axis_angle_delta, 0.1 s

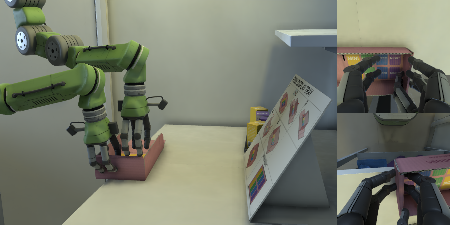R 471 -102 33, 12 12 -99, -1 99 12, 2, tips 18 0 142, 18 18 144, -18 20 144, -18 2 142. L 538 -46 80, 1 -4 -100, 5 -100 4, 61, tips 18 39 146, 18 -38 147, -18 -38 147, -18 37 146. Base. Camera 868 -1043 405, -23 95 -21, 97 23 -2

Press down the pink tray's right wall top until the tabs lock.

right position: 0.1 0.0 -0.1; rotation: -0.54 -0.83 0.14 0.1; gripper: 0.0; thumb: 0.0 -0.1 0.0; ring: 0.0 0.0 0.0
left position: -0.2 0.1 -1.6; rotation: 0.87 0.44 0.21 2.2; gripper: 6.4; thumb: 0.2 0.3 0.1; index: 0.0 0.0 0.0; middle: 0.0 0.0 0.0; ring: 0.0 0.7 0.1
base: 0.0 0.0 0.0
